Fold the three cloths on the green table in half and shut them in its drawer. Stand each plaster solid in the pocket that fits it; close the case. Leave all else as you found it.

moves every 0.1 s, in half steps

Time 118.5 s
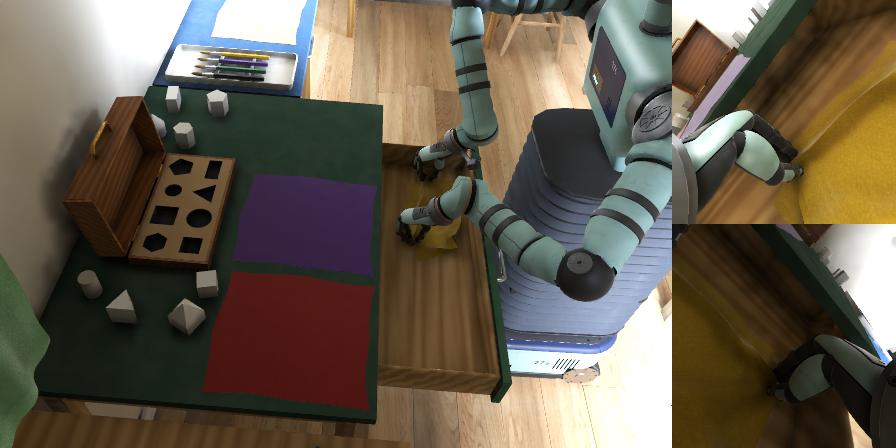C550 R566750510499600500402499520007t512524605i518544606m503542605e582654558 L552750461500600501598501480005t512479604i517463604m503461604e612689393

Ri500494499m500495500 Lt506459481i497523486m501512492
Rt501513497i499493497m500497498 Lt506461479i497523484m501512492
Rt504529489i498484492m501493495 Li497524483
Rt506542477i497477485m501489492 Lt506462478i496525482m501510495
Rt507541475i497476483m501489492 Lt506462478
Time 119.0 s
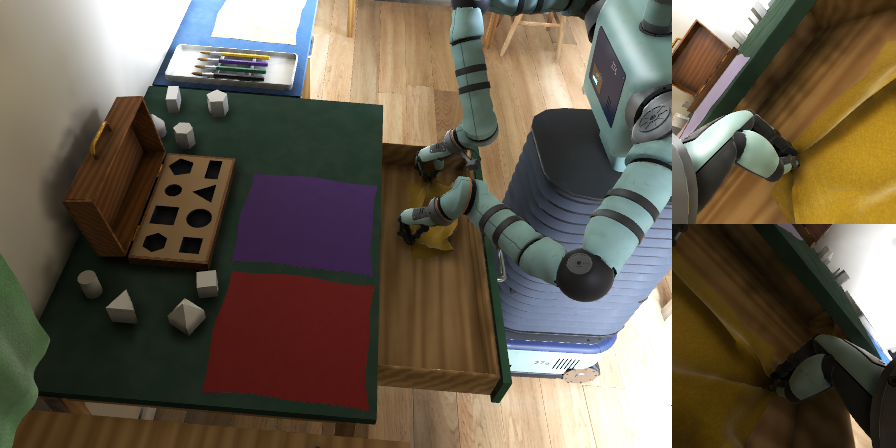C550 R566750510500600500402500520000t512529604i517538604m504537603e582655558 L552750461499600501598501480000t513472603i517463604m504467602e612689393

Rm501488493 Lt506461477
Rm501488492 Lm501508494
Rt507540475i496474482m501487492 Lt506461476
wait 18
R501494502 L502494499
R501482502 L504482500
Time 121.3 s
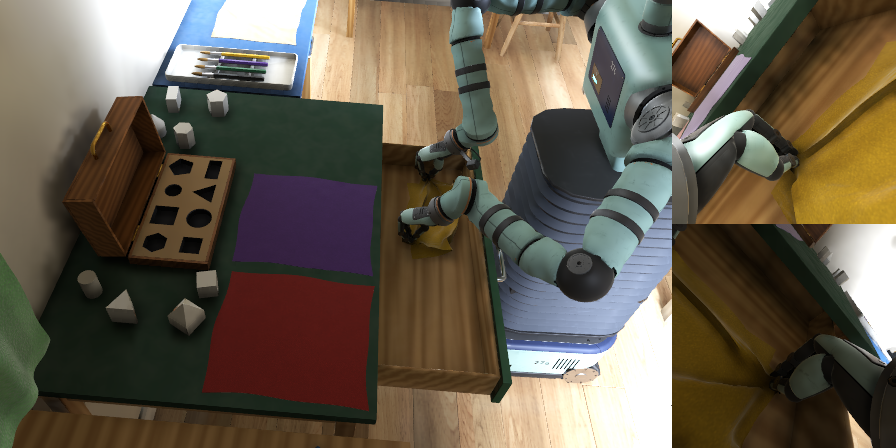C550 R566749511499600500402499520000t513531604i518539604m504537604e582654558 L552749461499600501598501480000t513471603i518462604m504468602e612688393

R503472501m502486491 L504472500t506461476
R506468500 L508466499
R506468500 L513466499
R508470499t506540474i495473481 L513470499e497478493
R508472499 L515472499
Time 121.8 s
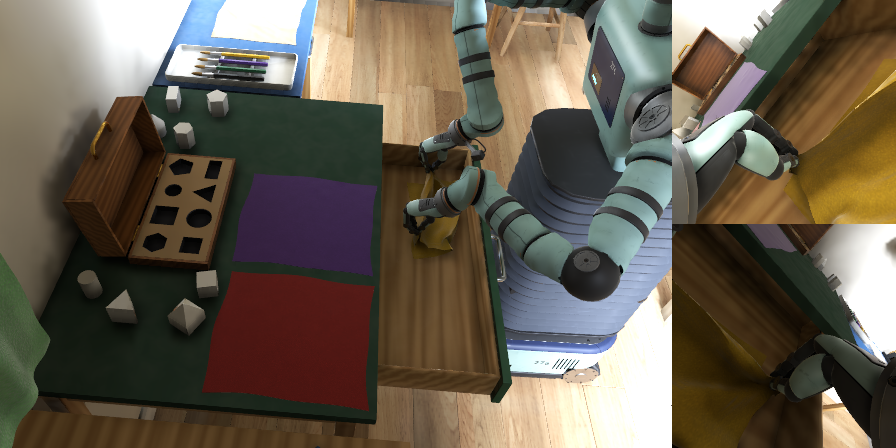C550 R567741510499600500402499520000t513531604i518539604m503537604e582648558 L554741460499600501598501480000t513471603i518462604m504467602e612684391

R513474499 L516472498
R516474498 L518474497
R516476498 L520476497
R516480498 L521480498
R515484499 L519484499
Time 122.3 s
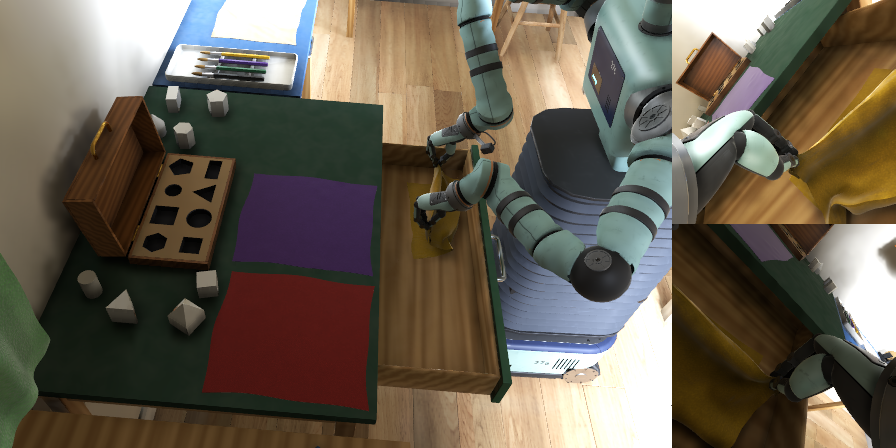C550 R571736509499600500402499520000t513531604i518539604m503537604e582642558 L559736459499600501598501480000t513471603i518462604m504467602e614679388

R509490501 L511490500
hold
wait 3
L503496501
hold
R502490499499498496500 L506490498499500498500
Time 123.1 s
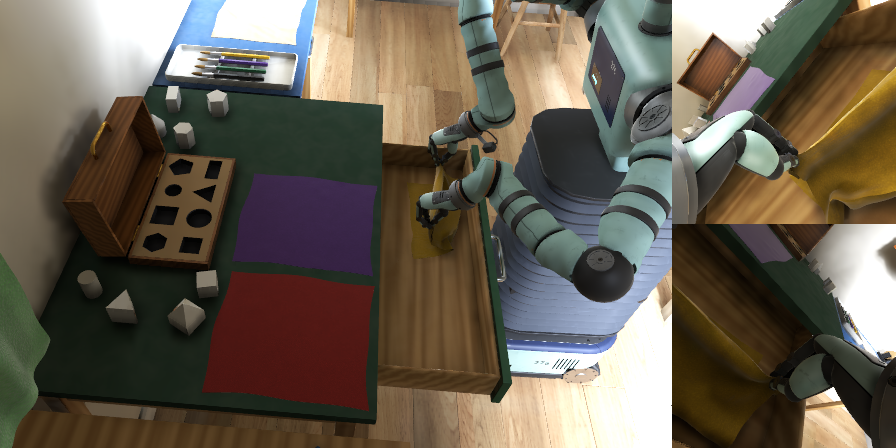C550 R572735509500600500402500520000t513531604i518539604m503537604e582642558 L560735459500600501598501480000t513471603i518462604m504467602e614679387

R503484497497496493500 L511484496498498494500
R505478496498496490500 L515478494498496490500
R506474493499496487500 L516474492497494486500
R504474494498496488500 L518472491497494486500
R504474494498494488500 L516472492499494487500
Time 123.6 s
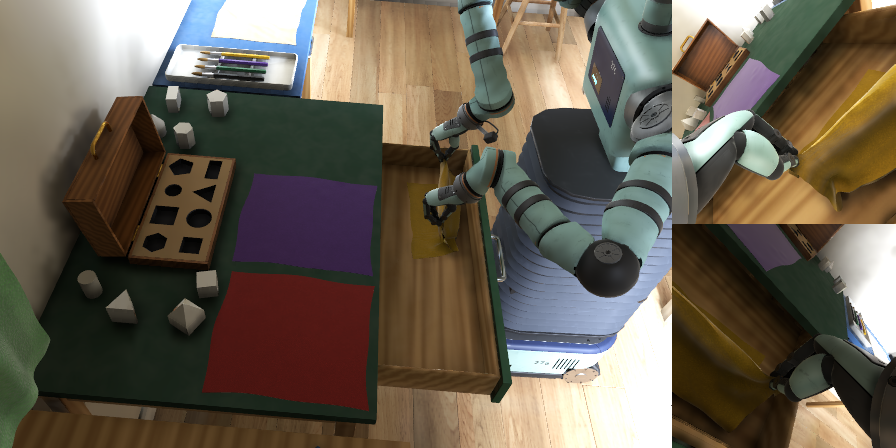C550 R573729507510599499402510516000t513531604i518539604m503537604e583638562 L564729456510599499598490484000t513471603i518462604m504467602e613673386

R506474493498494488500t506540474 L516474492499494485500
R506472493497496486500 L518472491497496486500
R504472494497496486500 L518472491497496486500i495527481
R504472494498494488500 L517472494498494488500
R506472493498494488500 L517472494498494488500
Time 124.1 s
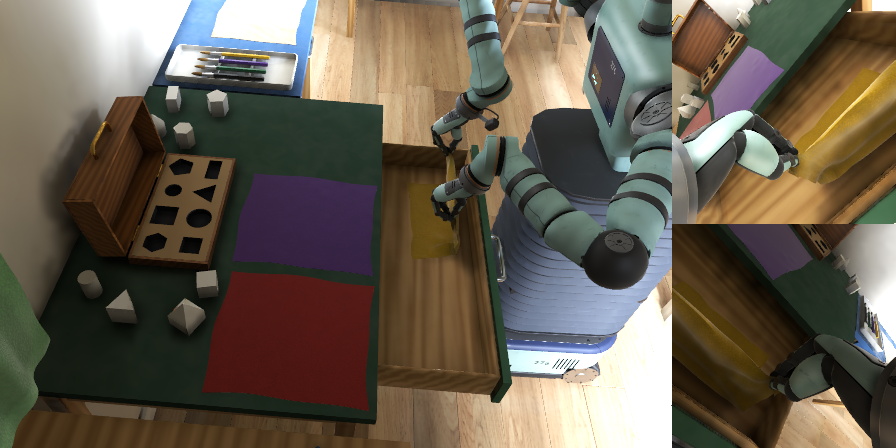C550 R574722505522597498403523510000t513531603i518539604m503537604e584634566 L569722454522597498597478490000t513470603i518462604m504467602e613666384

R506474493499494487500 L519472493499494485500
R506474493499494487500 L519472493499494485500
R506472493499494485500 L518472491498494488500
R506470493499494485500 L516472492499494487500
R506472493499494487500 L516472492499494487500
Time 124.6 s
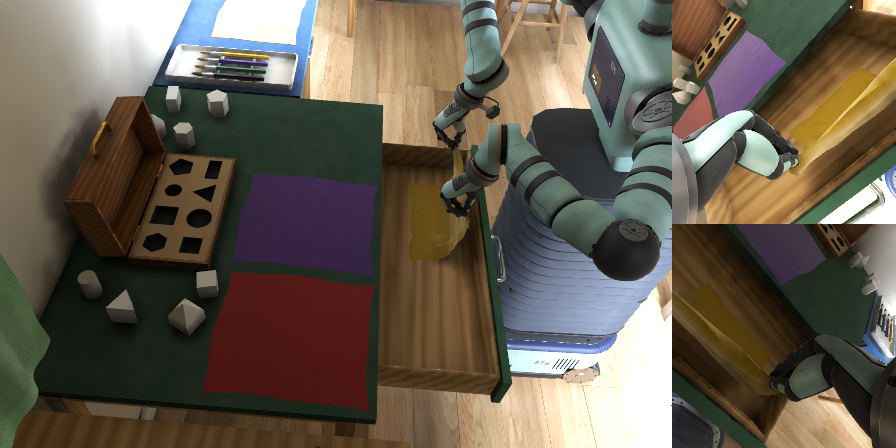C550 R576715503535594499406535505000t513531603i518539605m503537604e584631569 L573715451534594499594466496000t513470603i518462604m504467602e613658383

R508472493498492488500 L517472494499494487500
R506472493498494488500 L517472494499494487500
R505476496500496489500 L516474496498494488500
R506482498501496491500 L512480498499496492500
R506488498 L507488497500498496500
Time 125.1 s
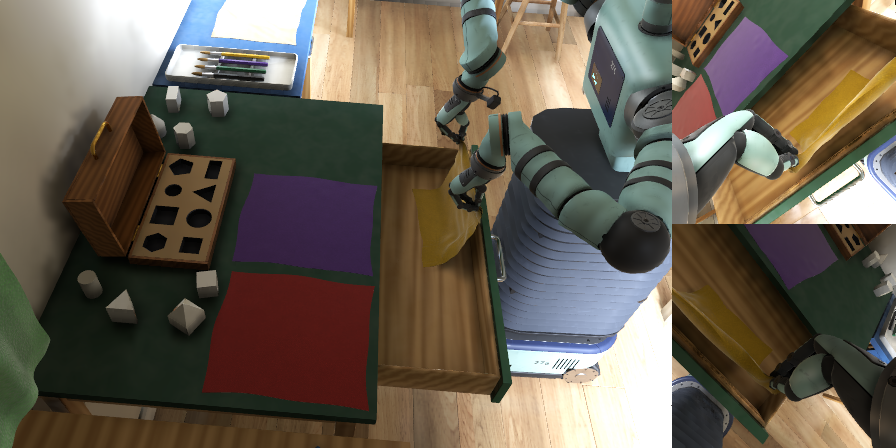C550 R577709501544590500410544500000t513532603i518539605m503537604e585629570 L577709449543590501590457500000t513470603i518462604m504467602e614653383

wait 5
L503498503
hold
hold
hold
R501490502 L503488501
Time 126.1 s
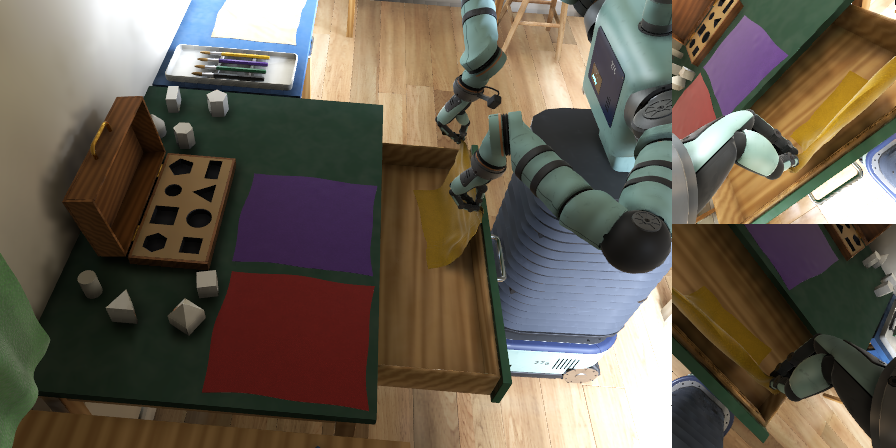C550 R577709501544590500410544500000t513532603i518539605m503537604e585629569 L578709449544590501590456500000t513470603i518462604m504467602e614653383

R501480502 L503480501
R501472504499500503500 L501472502499500503500
R501466504 L499464503499502503500
R499458503501500502500 L497458503
R497454503501502502500 L494454502501500502500
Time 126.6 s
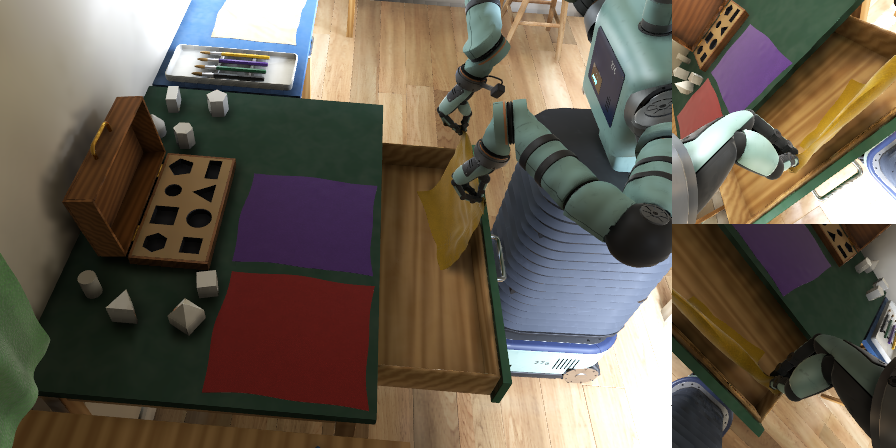C550 R577701501543590500410543500000t513532603i518539605m503537604e587624571 L577701449543590500590457500000t513470603i518462604m504467602e614648383

R495454504499502503500 L493454503499502503500
R493454505500500504500 L491454505500502504500
R491454505501500508500 L488454507500502506500
R490456506502502510500 L486454508499502509500
R485458510500502511500 L482458509500500511500
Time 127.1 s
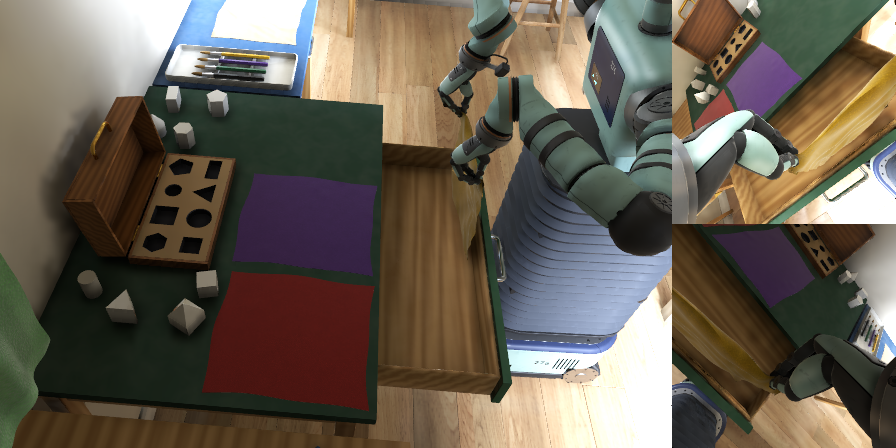C550 R574689502537593500407537502000t513532603i518539605m503537604e590617573 L573689450538593499593462498000t513470603i518462604m504467602e613643384

R479460512500502511500 L479462512501500513500
R476466516501500513500 L473466514501502513500
R472470517501500513500 L470470516501502513500
R470482516501502515500 L466480517501502515500
R468490517501502515500 L464490518499502515500
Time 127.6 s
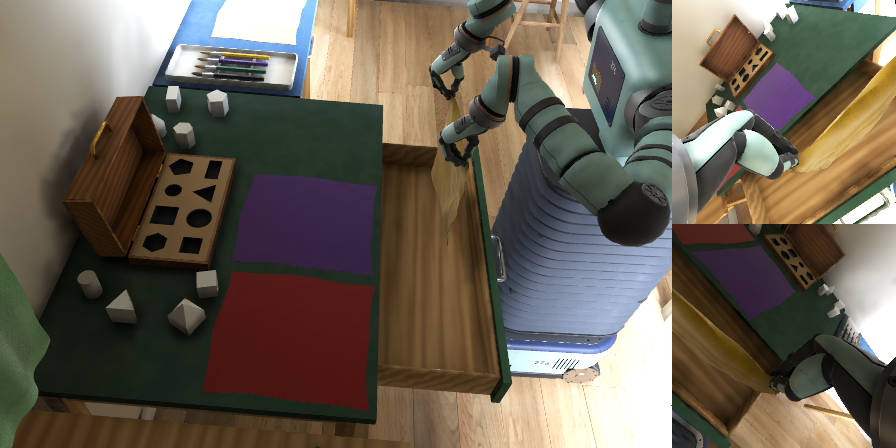C550 R566682505526597500403526503000t513531603i518539605m503537604e593612576 L564682454526597500596474497000t513470603i518462604m504467602e609642387

R466494517501502515500 L461494517499502515500
R466496517499502515500 L461496517501502515500
R466498517499502515500 L461496517501502515500
R465498515501502513500 L461496517501502515500
R465496514501502513500 L461496515501502515500
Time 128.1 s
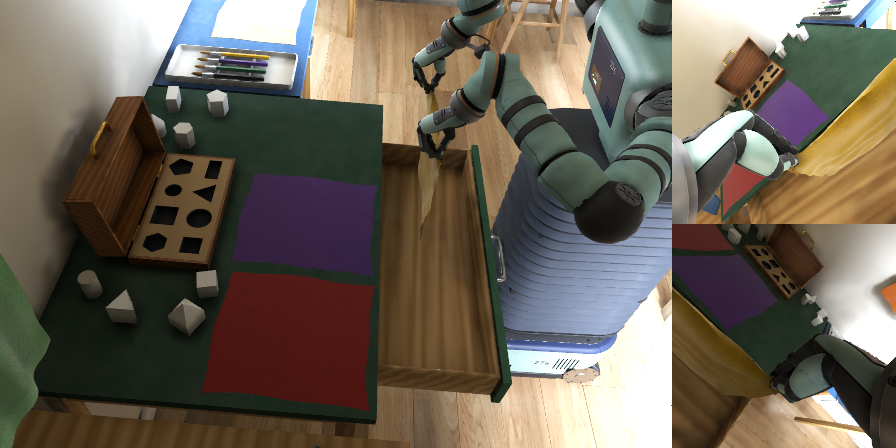C550 R555681509513599500401513505000t513531604i518539604m503536604e594612577 L552681458513599500599487495000t513470603i518462604m504467602e603646391

R464498512501502515500 L460498513501500515500
R463502510501502515500 L463502510501500513500
R465504509500500511500 L464504507500502511500
R471508507501500508500 L470508505500500511500
R478512504501500508500 L478512504501500508500
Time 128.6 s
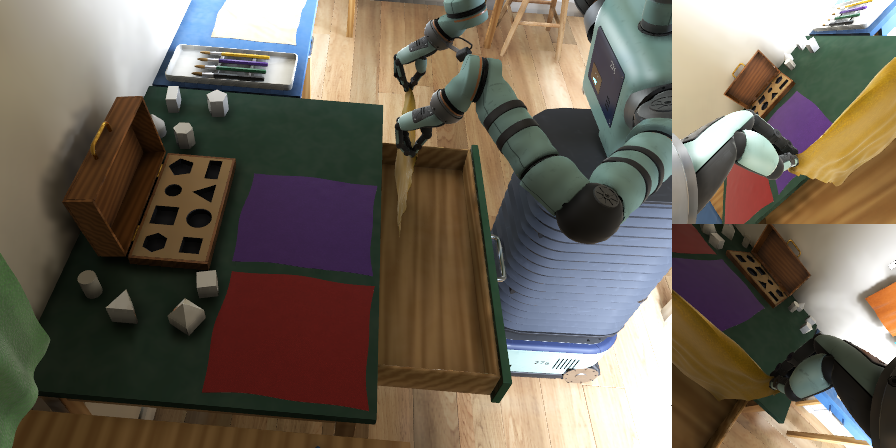C550 R544683512503600501400503506000t513531604i518539604m503536604e592614577 L541683460503600500600497494000t513470603i518462604m504467602e599651394

R486510503 L486510503500500504500
R491506504 L491506504500500504500
R496502501499500503500
R501498502
hold
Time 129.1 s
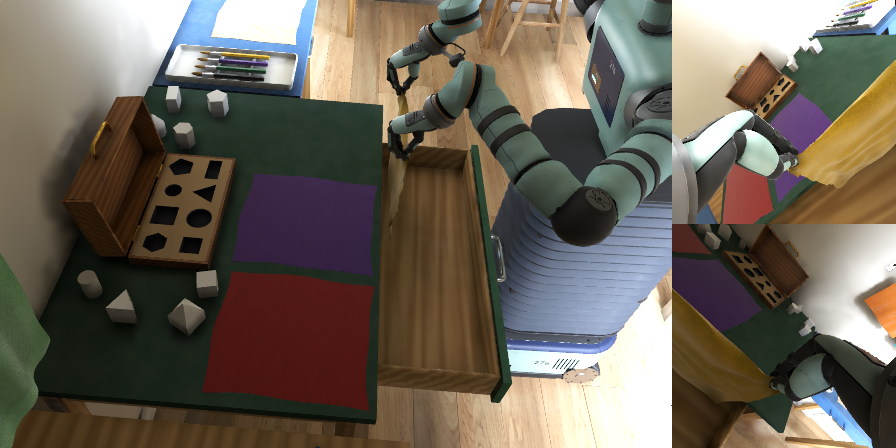C550 R541685512500600500400500506000t513531604i518539604m503536604e591616576 L538685460500600500600500494000t513470603i518462604m504467602e599653395

hold
hold
hold
hold
hold
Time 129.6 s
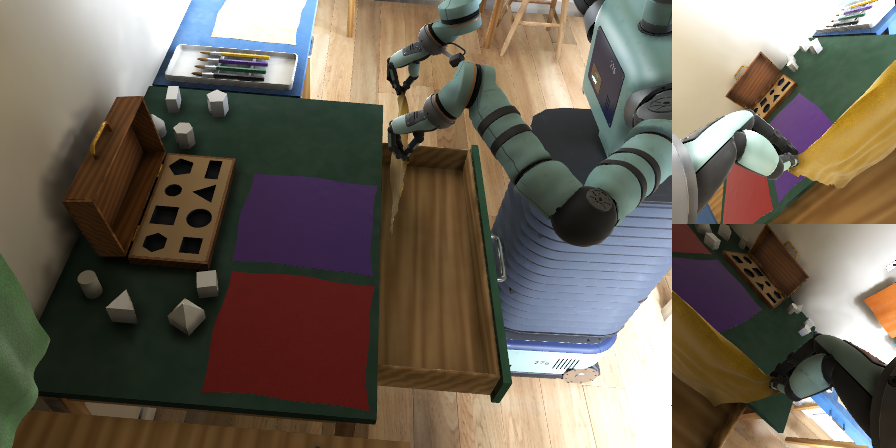C550 R541685512500600500400500506000t513531604i518539604m503536604e591616577 L538685460500600500600500494000t513470603i518462604m504467602e599653395

hold
R503506501 L503504501
R503514501e490518497 L503514501
R507522502e489522500 L505522502
R511526502499500498500 L511526502499500498500
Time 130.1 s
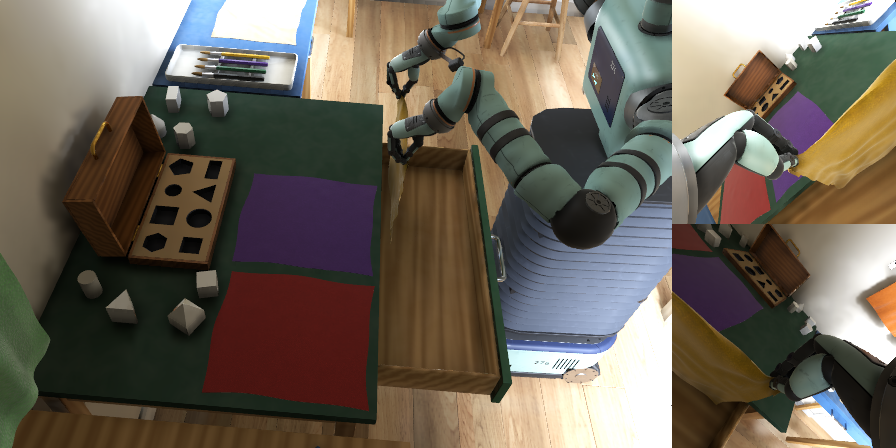C550 R541688512500600500400500506000t513531604i518539604m503536604e590618577 L539689460500600500600500494000t513470603i518462604m504467602e599655394

R520524501500500496500 L520524501500500496500
R528520500500500494500 L528518500500500494500
R534518500500500494500 L533516498500500494500
R534516500500500494500 L533516498500500494500
R532518499499500492500 L532518500499500492500e505514496
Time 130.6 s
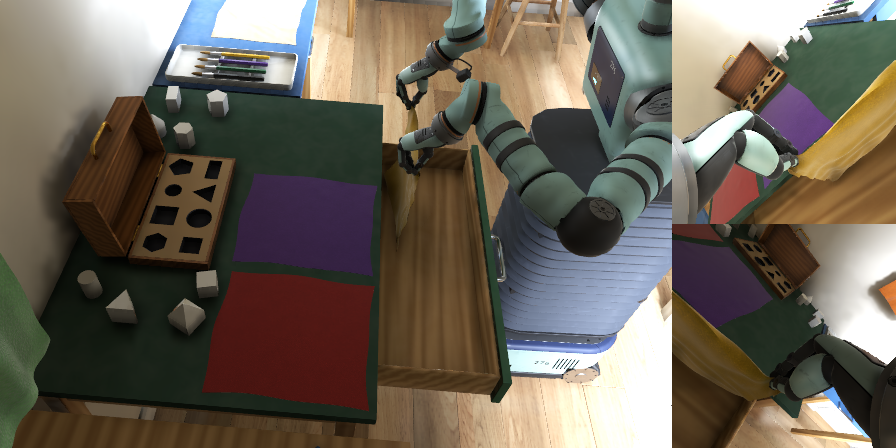C550 R549695511505600500400505506000t513531604i518539604m503536604e589620577 L546695460505600500600495494000t513470603i518462604m504467602e602656392

R530520499499500492500 L530520501499500492500
R530522499499500492500 L530522499499500492500
R530522499500500494500 L530520499499500492500
R530522501500500494500 L530520499499500492500
R530522501499500492500 L530522499500500494500
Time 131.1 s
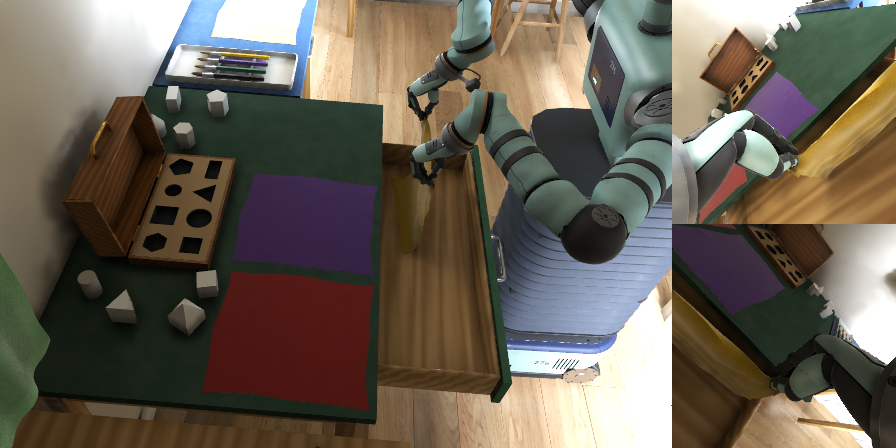C550 R557702511512599500401512506000t513531604i518539604m503536604e588623577 L554702459513599500599487494000t513470603i518462604m504467602e604658390

R530522499499500492500 L530522499500500494500
R528522500500500494500 L529522502499500492500
R528522500500500494500 L529522502499500492500
R528524500499500492500 L528522500500500494500
R528524500499500492500 L528524500500500494500
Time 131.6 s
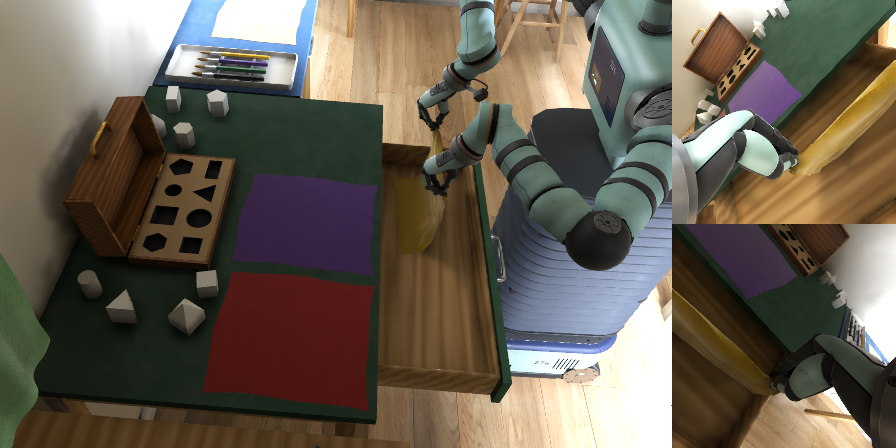C550 R564709510520598499402520506000t513531603i518539604m503536604e586627576 L562709459519598499598481494000t513470603i518462604m504467602e606660389

R528522500500500494500t506540474 L528524500499500492500
R528524500500500494500 L528524500499500492500
R528526500499500492500i495472481 L528524500499500492500i495527481
R526526501499500492500 L526524501500500494500
R526524501500500494500 L523524500500500494500
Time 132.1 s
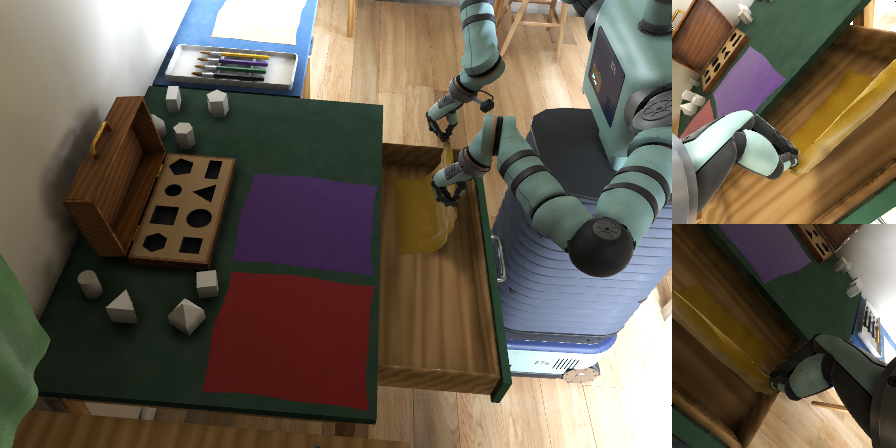C550 R572717510527596499404527506000t513532604i518539605m503536604e585632575 L569717459526597499596474494000t513470603i518462604m504467602e607663388

R523522500500500494500 L523524500500500494500
R520520501 L522520500498500494500
R516516502499500496500 L515514501499500496500
R511510502499500496500 L510510503
L507504502499500498500
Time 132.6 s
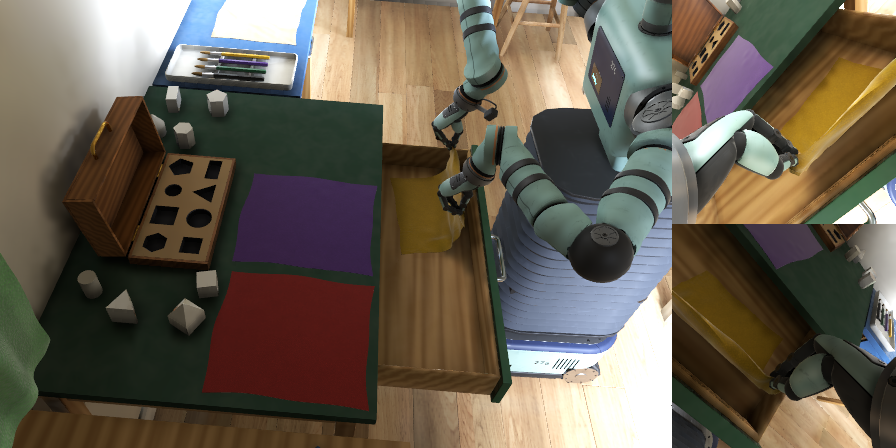C550 R576722510531595498405531506000t513532604i518539605m503537604e584636574 L573723458530595499595470494000t513469603i518461604m504467602e608666387

R503500501
R503498501
L501496502
hold
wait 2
R500504500501498502500 L503504501501500502500
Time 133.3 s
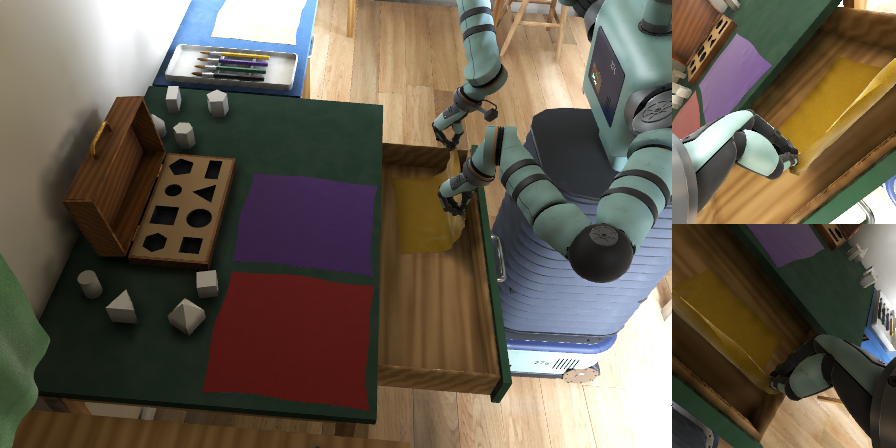C550 R577723510531595498405531506000t513532604i518539605m503537604e584636574 L574723458531595498595469495000t513469603i518461604m504467602e608666388

R497512499500498504500 L504512499500498504500
R495518498500496506500 L505518496500496506500
R490522497501494508500 L503522497501494508500
R486522497499496509500 L497522497499496509500
R482522498500498511500 L489520498500498511500
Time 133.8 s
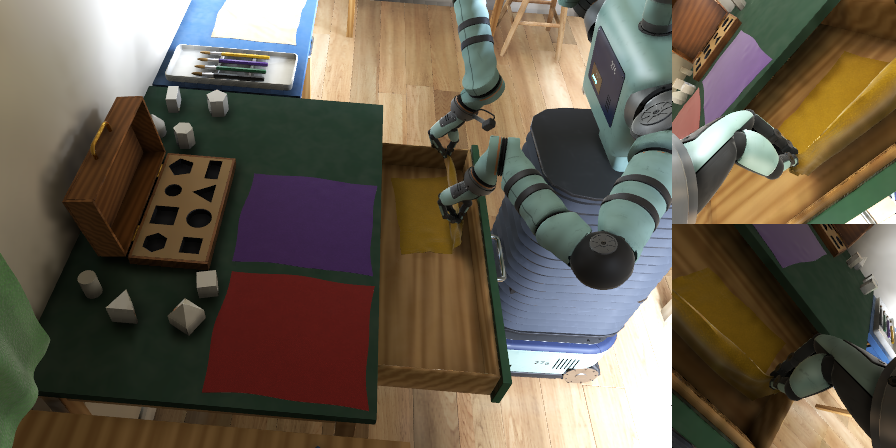C550 R574728509525597500403525502000t513532604i518539605m503537604e583639572 L573729457525597499597475498000t513469603i518461604m504467602e610670387

R479520502500498511500 L485520499500498511500
R478518500499498509500 L481518501499496509500
R477516500499498509500 L479516502501496508500
R477516500500498511500 L478516500500498511500
R478518500500498511500 L480516499500498511500
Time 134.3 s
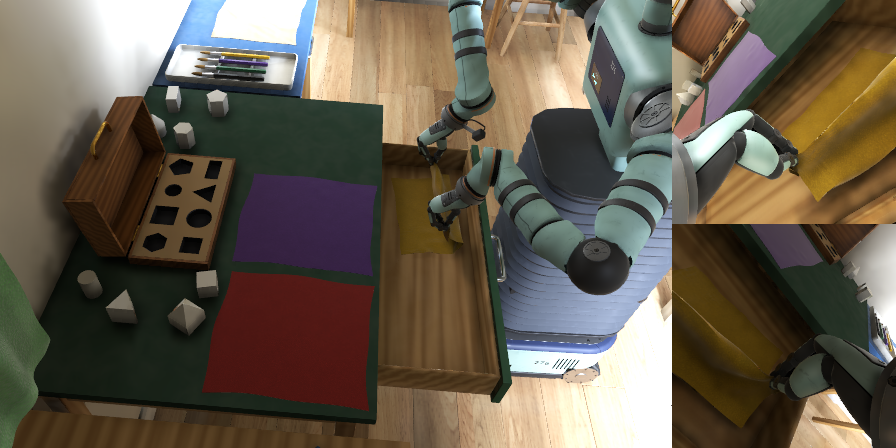C550 R567734508516599500401516500000t513532604i518539605m503536604e582644569 L567735457516599500599484500000t513469603i518461604m504467602e611675388

R478518500499498509500 L480516499500498511500
R478516500499498509500 L480516499500498511500
R478516500500498511500 L481518501500498511500
R478518500500498511500 L481516501500500511500
R477516500500498511500 L480514499499500509500
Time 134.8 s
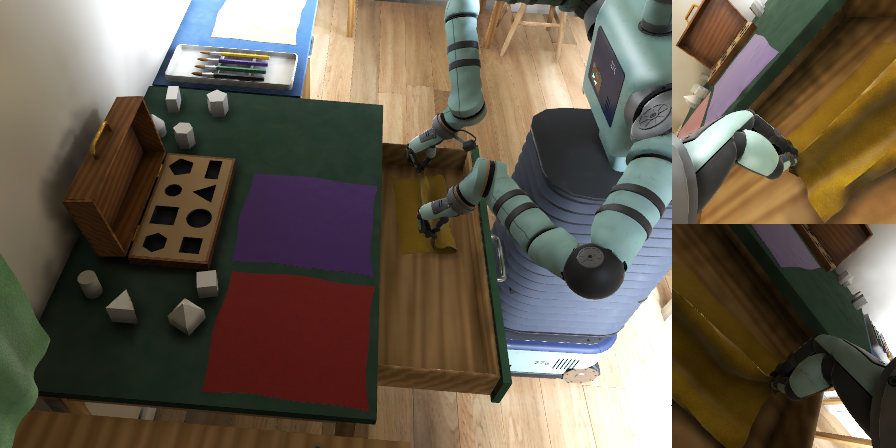C550 R560740508508600500400508498000t513532604i518539605m503536604e582649567 L561740456507600500600493502000t512469603i518461604m504467602e612680389

R478514500500498511500 L480514499499498509500
R481514501499500509500 L483514500501498508500
R485510501500500506500 L487510501501498508500
R490506502500498504500 L492506501
L496500501499500503500
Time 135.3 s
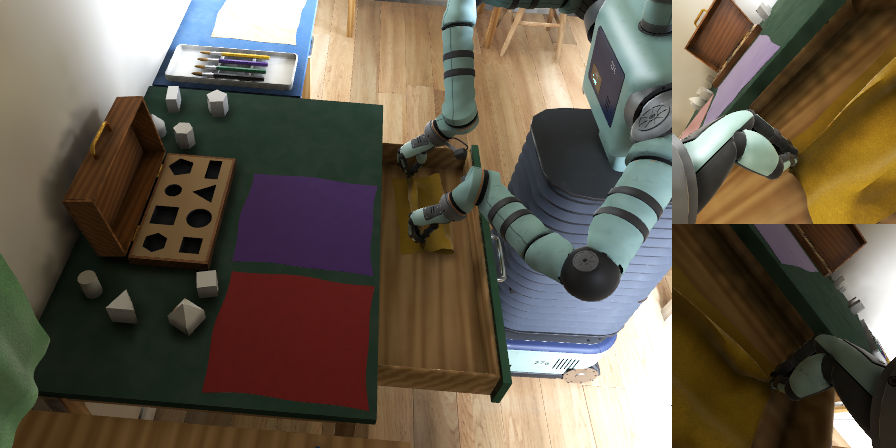C550 R554744507501600500400501497000t513532604i518539604m503536604e581652566 L556744456501600501600499503000t512469603i518462604m504467602e612684391

R501498502499500503500
hold
hold
hold
R503502501 L503504501
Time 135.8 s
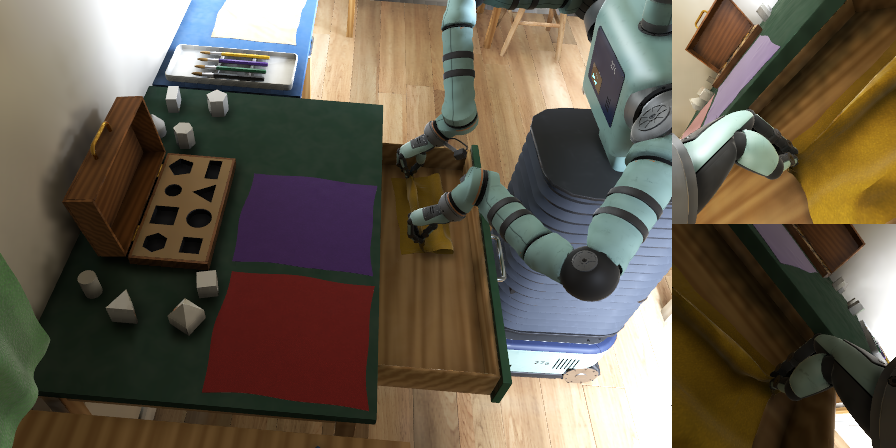C550 R554744507500600500400500497000t513532604i518539604m503536604e581653566 L556744456500600500600500503000t512469603i518462604m504467602e612684391

R503510501 L503510501
R503512501 L503512501
R503512501 L503512501
R503510501 L503510501
R503510501 L503510501
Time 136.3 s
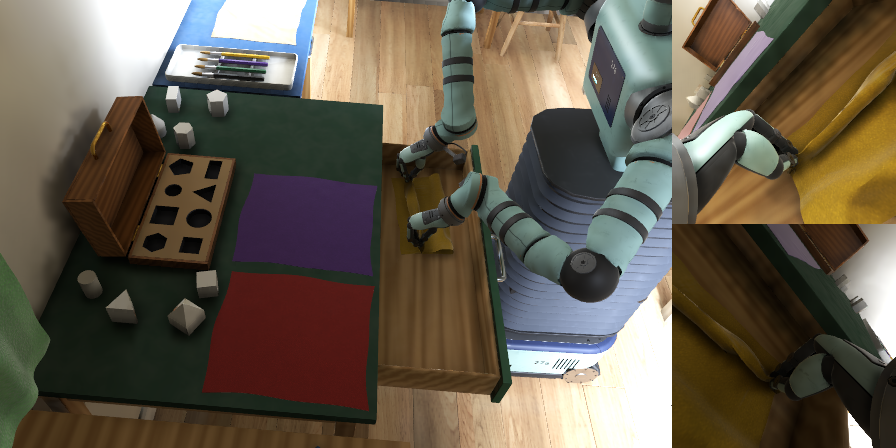C550 R554748507500600500400500497000t513532604i518539604m503536604e582656565 L556748456500600500600500503000t512469603i518462604m504467602e613686391

L503508501
R501500502
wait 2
Rt506540475i495473481m502488491 Lt506464478i495526482
Rt504530485i497483490m501496496 Lt504472486i497516490m500500498
Rt501505497i500506500m500513501 Lt501495498i499495499m499484503
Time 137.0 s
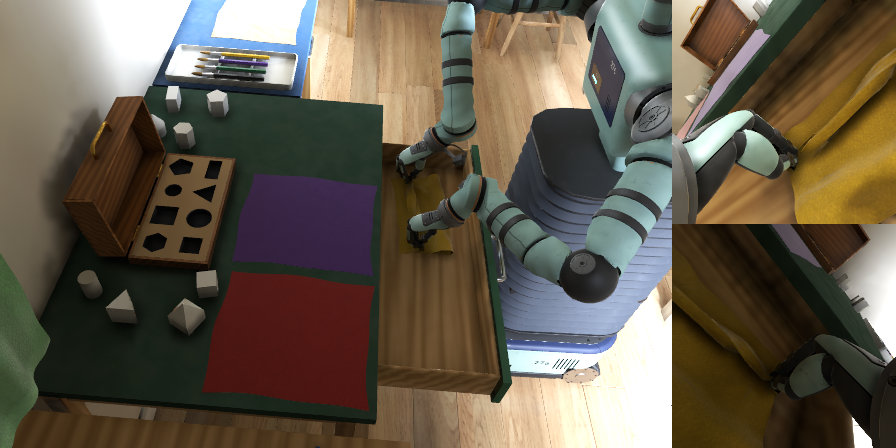C550 R554749507500600500400500497000t513532604i518540605m503537604e582656565 L556749456500600500600500503000t512469603i518461604m504467602e613687392

Rt500487501i500520501m500521502 Lt500513502i500480502m499473504
Rt500483501i500521501m500524501 Lt500517502i500478501m499476503
Rt500481501i499520499m501517500 Lt500519502i500480500m501481501
Rt500491500i499509499m500508499 Lt500509501i500491500m501492500
Ri500502500m500502500 Lt500502500i500498500m501497500
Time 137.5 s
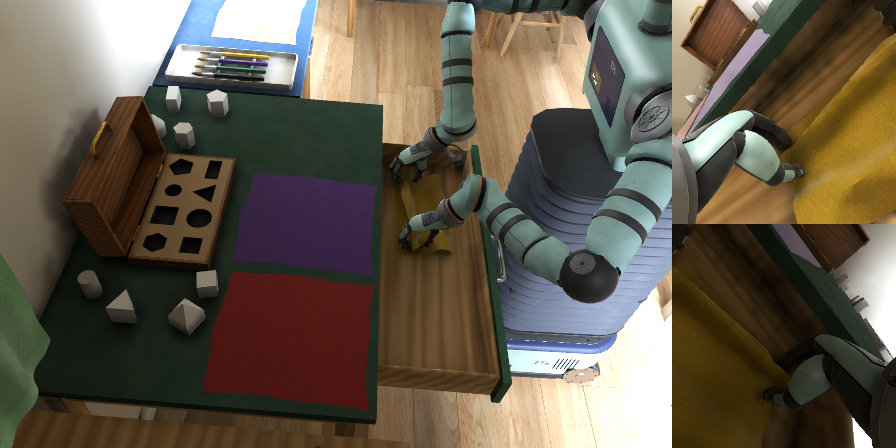C550 R554749507500600500400500497033t513516604i518563605m504562605e582656565 L556749456500600500600500503034t512484605i518437605m503438605e613687392

Rt500501500 Li500501500
Rm500499500
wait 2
R501498502 L501498502
R499498503 L498498501
hold
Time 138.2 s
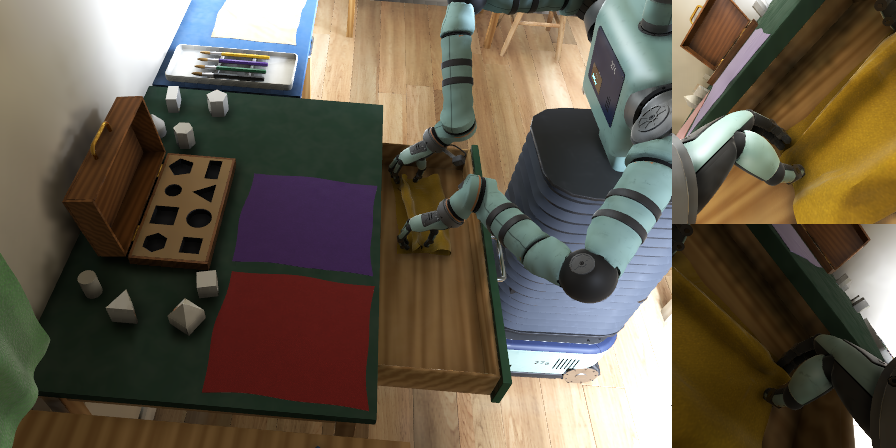C550 R554749507500600500400500497032t513517604i518562606m503562605e582657565 L556749456500600500600500503033t513483604i518438605m504438605e613687392

R498496501 L499496503
R498496501 L499496503
R498498501 L498496501
R496498501 L496496501
hold
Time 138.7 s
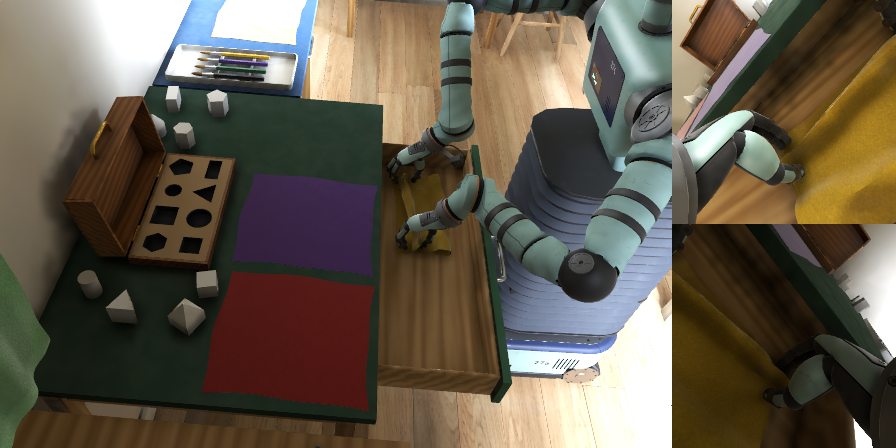C550 R553749507500600500400500497032t513517604i518562606m503562605e582657565 L555749456500600500600500503033t513483604i518438605m504438605e612687392

R499496503 L498498501
hold
hold
R503498501
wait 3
R503488501 L503488501
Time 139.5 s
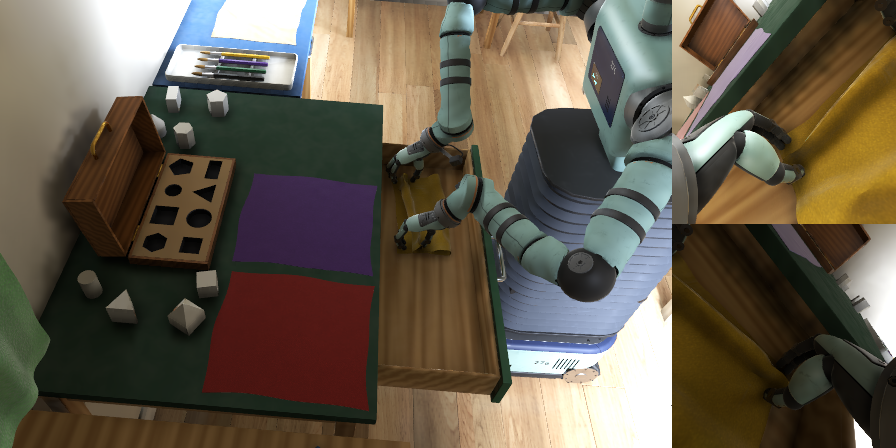C550 R552749507500600500400500497032t513517604i518562606m503562605e582657565 L554749456500600500600500503033t513483605i518438605m504438605e612687392

R503480501 L503478501
R503476501 L501474502
R501472502 L503474503
R501470502501500497500 L503470503499500498500
R504466500500502496500 L503466501500502496500
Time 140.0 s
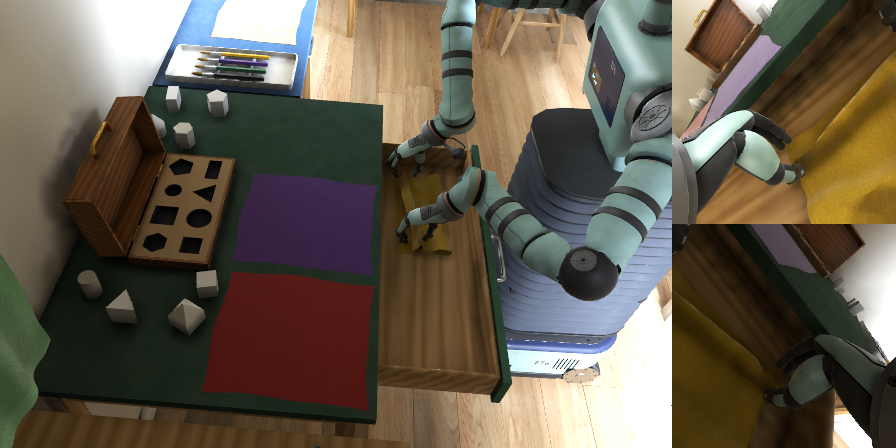C550 R552743507501600500400501497032t513517604i518562606m503562605e581652566 L554743456501600500600499503033t513483604i518438605m504438605e612684391

R507458502500502494500 L504458500500502494500
R511454502500502489500 L509454501501502491500
R517452500500502489500 L513452501500502489500
R522454500501504491500 L515452501498504490500e489462494
R522456502501504491500 L518456502499504492500
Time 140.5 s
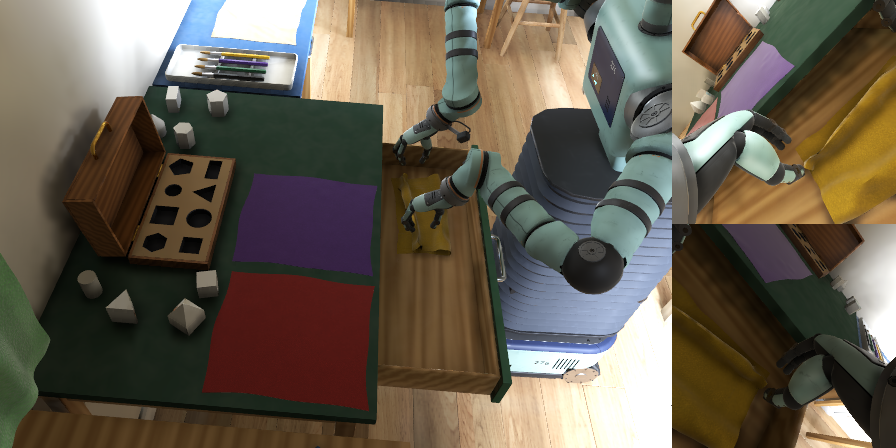C550 R556732507509600500400509500032t513517604i518562606m503562605e582642568 L557732456509600500600491500033t513483604i518438605m504438605e610675389

R522460502499502492500 L518462502501502491500
R520470501500502494500 L513470501
R515480501500500496500e501498508 L511478500500500496500
R509490501e500506504 L507488502
hold
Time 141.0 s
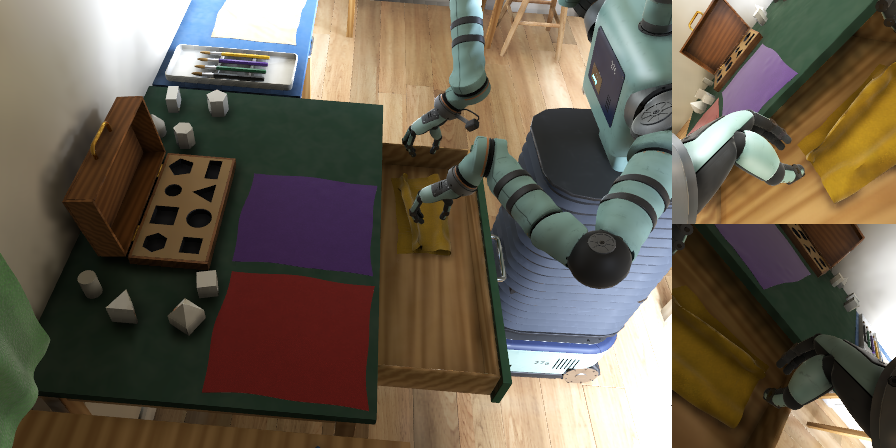C550 R560725507514599500401514501032t513517604i518562606m503562605e583638570 L560725456514599501599486499033t513483604i518438605m504438605e609670388

hold
L503496501
Rt500497500i500503500m500503500 L503496501t500503500i500497500m500497500
R498498501500500504500t500496500i500504500m500504500 L499498503500500504500t500504500i500496500
R491502499499500509500 L497502503499500509500m500497500
R486508497499500515500 L497508503499500515500
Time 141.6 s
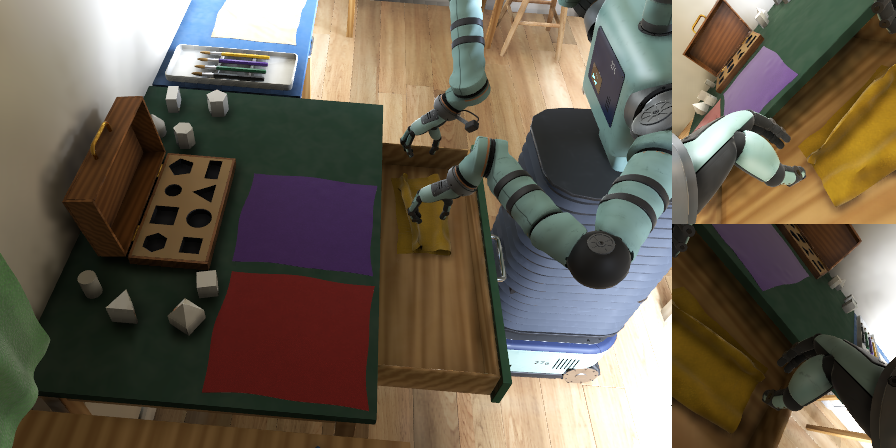C550 R559726507511599500401511501038t513514604i518565606m503565605e583638569 L559726456511599500599489499039t512486604i518435605m504435605e609671388

R484514498501500519500 L495514504499500520500
R486518497500498522500 L495518504500500522500
R487522499500498522500 L497522503502498521500
R492528501500500522500 L499528503502498521500
R496532501501500519500 L499532503499498520500
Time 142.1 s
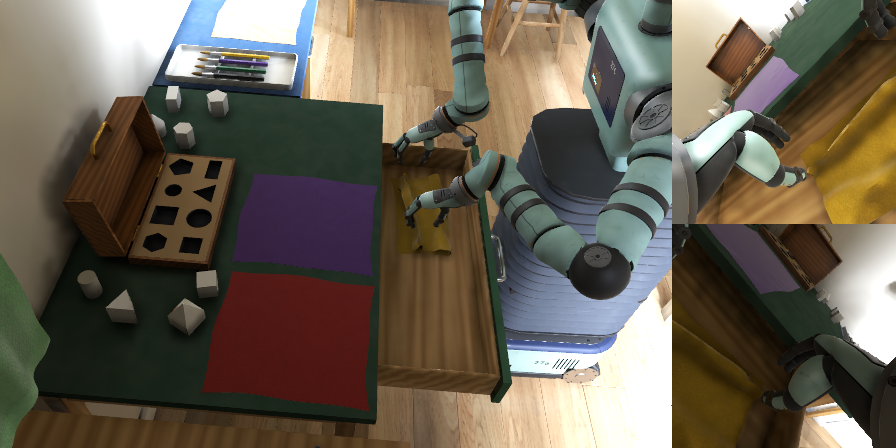C550 R554732506491600500400491500039t513513604i518566606m503566605e582643564 L557732456491600501600509500040t512487604i518434605m504434605e613679388

R500530500499498515500e501510457 L501530502499500515500
R500528500500500511500e505492445 L503528503500500511500
R501528502500500506500e504498455 L504528500500500506500
R503528501e503510469 L503528501
R503528503e501516476 L501528502
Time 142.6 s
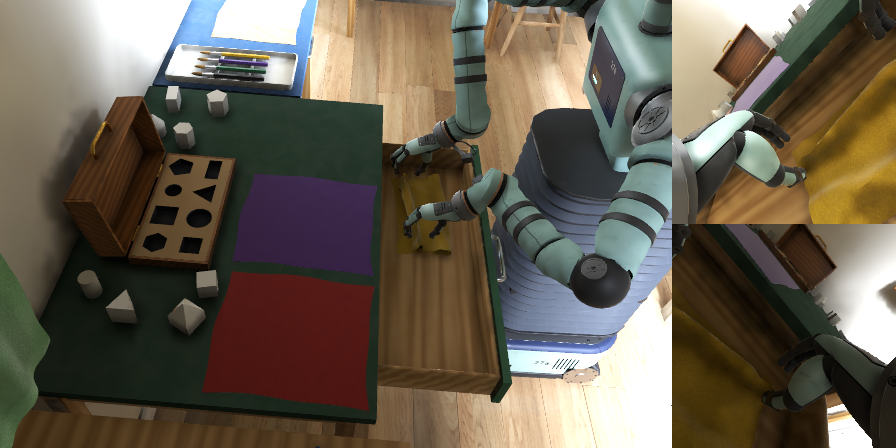C550 R553741506483598500402483499039t513513604i518566606m503566605e583644553 L557741456483598501598517500040t512487604i518434605m504434605e616686389

R501528504e502518478 L501528502
R501526502e503518480 L503526503
R503520501e502514484 L503518501
R504510500 L503508501
hold
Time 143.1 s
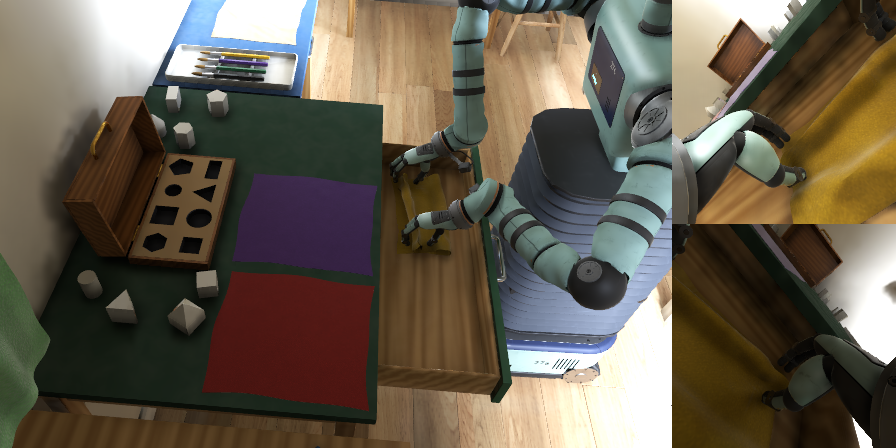C550 R554748506483599500401483499039t513513604i518566606m503566605e583648548 L557748456483599500599517500040t512487604i518434605m504434605e617689390

hold
hold
R496496501 L494498502
R493498503 L487498501
R490498502 L484496502
R490496502 L484496502
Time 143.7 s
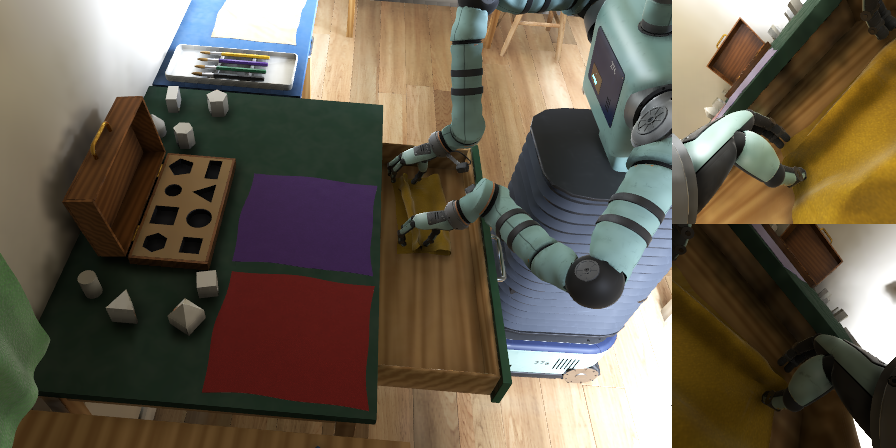C550 R552748506483599500401483499039t513513604i518566606m503566605e583648548 L554748456483599500599517500040t512487604i518434605m504434605e616689391

R490496502 L485496501
R490496502 L485494501
R492496501 L484496502e486494508
R492498501 L485496501
R490498502 L485496501
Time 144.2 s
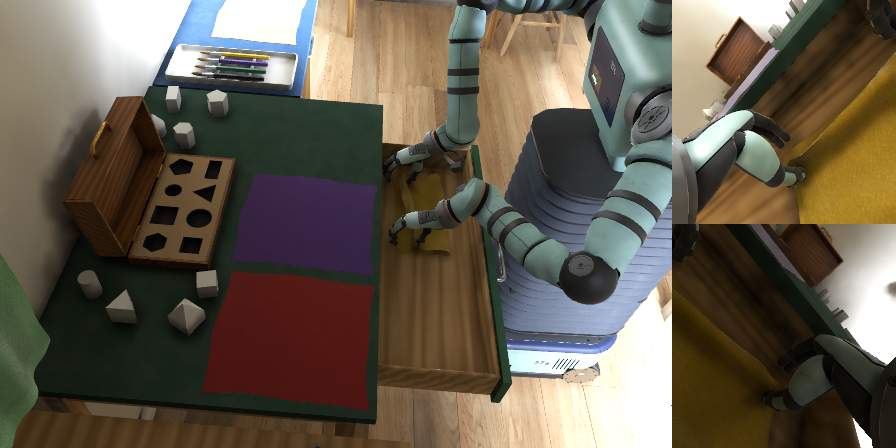C550 R549748506483599500401483499039t513513604i518566606m503566605e583649549 L549748457483599501599517500040t512487604i518434605m504434605e613688392

R490496502 L485496501
R492496501 L485496501
R493498503 L488496502
R496498501 L493496503
hold
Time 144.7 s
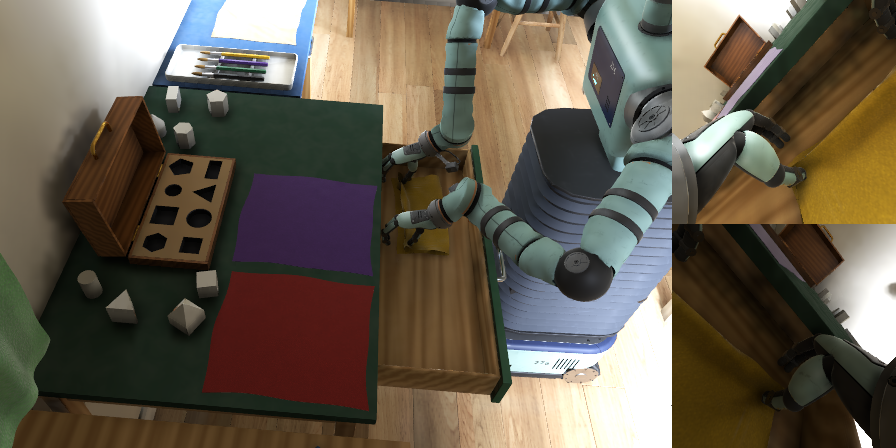C550 R546748506483599500401483499040t513513604i518566606m503566605e583649550 L545748457483599500599517500040t512487604i518434605m504434605e612688393

R503496501
hold
hold
R503486501500500496500t500502500i500498500 L504486500499500498500t500497500i500501500m500501500
R504476500500500494500t500509499i499494499m500498500 L509476501500500494500t501490499i500505500m500503500
R507468502499500492500t500503500i500498500m500499500 L511470502500500489500t500496500i500502500m500501500
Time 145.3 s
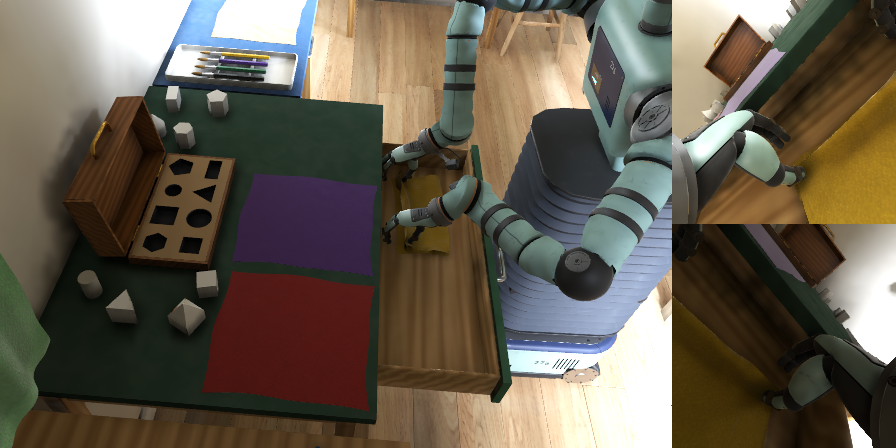C550 R546746506485599500401485499036t513515604i518564605m503565605e583647551 L546746457485599501599515500037t513485604i518435605m504435605e611687393

R510464503500500489500t500499500m500498500 L513464499498500490500t500501500m500501500
R511456502500502489500i500502500 L513456501498502490500t500504500
R515446501499504492500 L515450501500502489500t500503500
R520440501500504489500m500503501 L515442501500504489500e488454490
R520438503499504487500m500501500 L513438499499504487500
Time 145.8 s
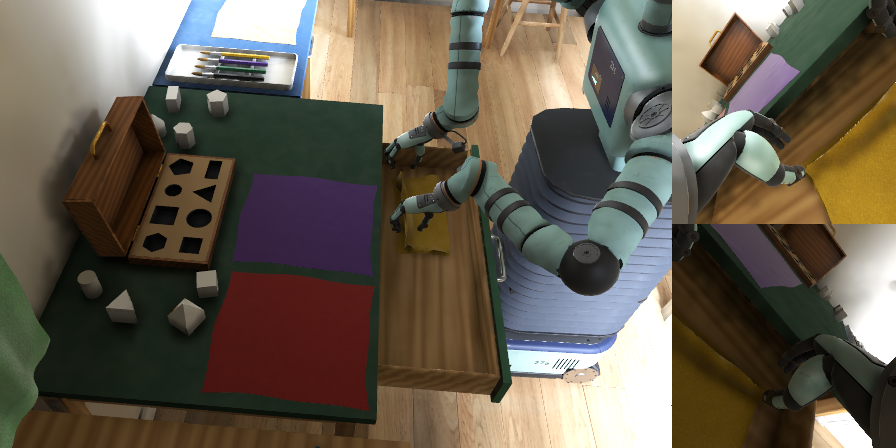C550 R550734506495600500400495502036t513515604i518564605m503563605e584635554 L550734456495600500600505498036t513485604i518436605m504436605e609677390

R510434505499504485500 L502434499499504485500
R496434506500502483500 L492434501500502483500
R485438506499502481500 L479438502499502481500
R475442507499502481500 L468440501499502481500
R462448508500502483500 L458448503499502481500
